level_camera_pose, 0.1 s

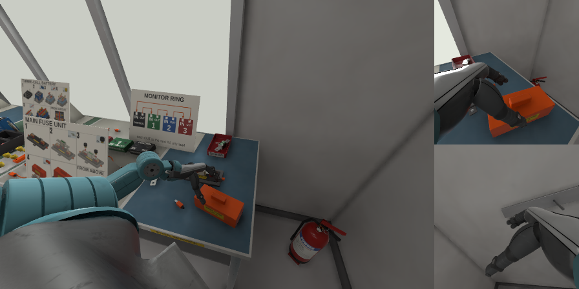R 543 204 37, 36 44 82, 91 0 -40, 96, tips 15 -12 123, 21 106 124, 4 106 125. L -21 459 335, 56 77 -32, -50 0 -87, 90, tips 16 6 124, 21 -97 127, 4 -101 125. Base. Head 44 38. Camera 562, 0 61 79, 100 0 0
R636551259536544582591500460096t500500500i500500500m500500500 L495615334556577468450500413090t500500500i500500500m500500500 B500500500 E500500

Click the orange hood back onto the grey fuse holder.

L497620332555577467450500414087t500498500i500498499m500501500
